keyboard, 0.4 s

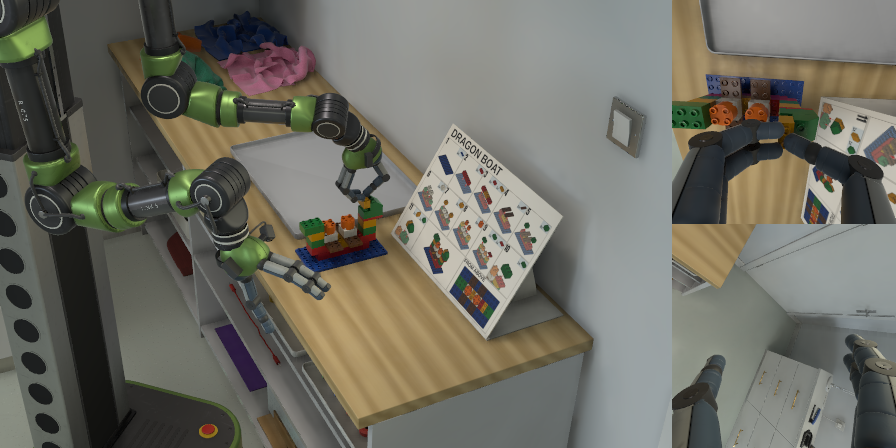R -72 1032 1282, 68 66 -31, 60 -75 -27, 126, tips 0 -75 146, 12 74 147, -12 74 147. L 61 1209 1891, 3 100 1, 92 -3 38, 0, tips 0 9 129, 12 -8 131, -12 -8 131. Base. Camera 2106, 0 56 83, 100 0 0

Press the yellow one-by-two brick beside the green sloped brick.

L> f4
